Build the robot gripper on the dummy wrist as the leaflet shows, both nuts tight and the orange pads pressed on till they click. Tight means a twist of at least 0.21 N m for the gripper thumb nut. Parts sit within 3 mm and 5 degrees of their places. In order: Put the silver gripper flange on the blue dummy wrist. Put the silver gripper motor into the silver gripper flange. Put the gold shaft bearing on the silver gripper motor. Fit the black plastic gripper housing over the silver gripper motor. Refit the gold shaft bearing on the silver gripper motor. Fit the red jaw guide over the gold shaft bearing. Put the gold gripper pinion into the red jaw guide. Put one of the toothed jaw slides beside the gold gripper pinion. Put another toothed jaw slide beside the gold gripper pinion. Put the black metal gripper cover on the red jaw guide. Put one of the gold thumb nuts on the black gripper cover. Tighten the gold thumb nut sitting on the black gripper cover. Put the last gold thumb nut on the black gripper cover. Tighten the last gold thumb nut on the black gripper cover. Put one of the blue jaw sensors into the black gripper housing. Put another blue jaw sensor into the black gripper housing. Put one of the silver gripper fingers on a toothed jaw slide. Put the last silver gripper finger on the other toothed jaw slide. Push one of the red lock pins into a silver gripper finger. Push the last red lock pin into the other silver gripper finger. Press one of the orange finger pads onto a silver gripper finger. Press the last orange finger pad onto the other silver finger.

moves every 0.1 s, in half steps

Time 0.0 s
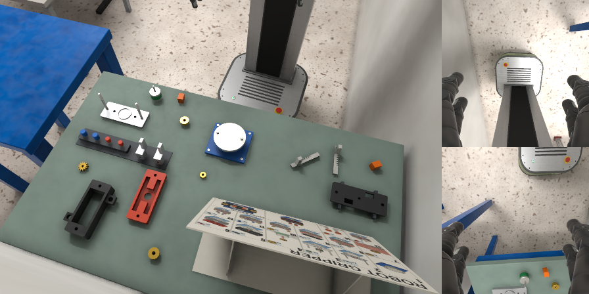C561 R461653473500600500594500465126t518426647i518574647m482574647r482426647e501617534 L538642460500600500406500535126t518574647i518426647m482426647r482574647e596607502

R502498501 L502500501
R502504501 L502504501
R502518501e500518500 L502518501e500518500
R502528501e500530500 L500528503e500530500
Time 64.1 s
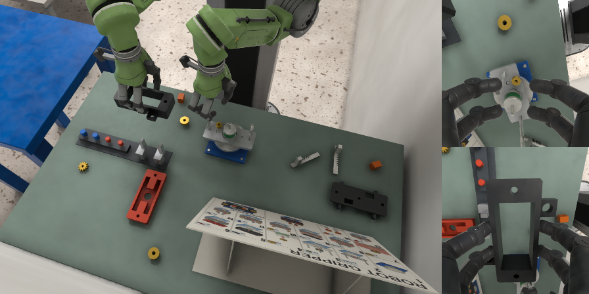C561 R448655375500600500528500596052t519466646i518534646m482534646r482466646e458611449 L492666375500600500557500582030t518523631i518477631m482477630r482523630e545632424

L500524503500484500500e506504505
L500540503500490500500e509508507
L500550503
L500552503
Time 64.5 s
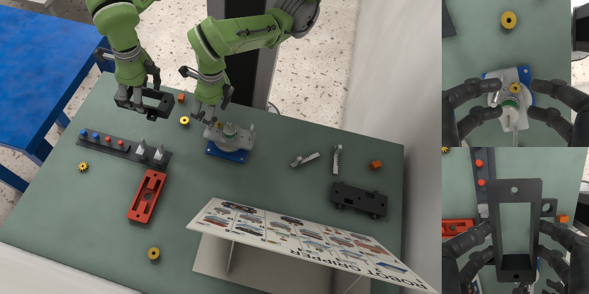C561 R448655374500600500528500596052t519466646i518534646m482534646r482466646e458611449 L492674375500600500549500587030t518523631i518477631m482477630r482523630e546634425

L502552501
L502550501
L502540501
L500528503t500498500i500503500m500503500r500498500
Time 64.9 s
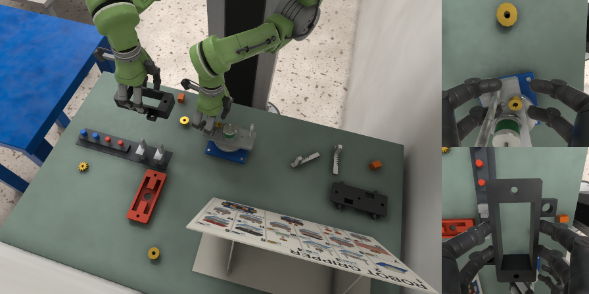C561 R448655374500600500528500596052t519466646i518534646m482534646r482466646e458611449 L492685375500600500550500587030t518523631i518477631m482477630r482523630e547636426

L502516504t500492500i500508500m500508500r500492500
L503506502t500494500i500506500m500506500r500494500
Lt500499499i500503499m500503499r500497499
L502500501t500498498i500506497m500506497r500494497
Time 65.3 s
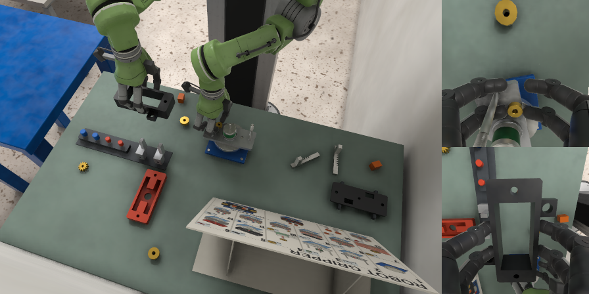C561 R448655375500600500528500596052t519466646i518534646m482534646r482466646e458611449 L492688375500600500550500587018t518517630i518483630m482483630r482517630e548637427

Lt500497498i500506497m500506497r500494497
hold
Lt500497499i500504499m500506498r500494498
hold
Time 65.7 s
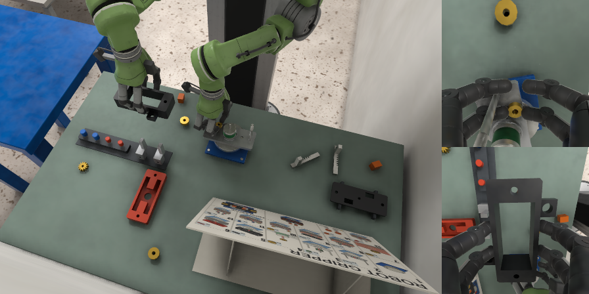C561 R448655374500600500528500596052t519466646i518534646m482534646r482466646e458611449 L492688375500600500550500587009t518514628i518489628m482485629r482515629e548637427

hold
Lm500505498
hold
hold
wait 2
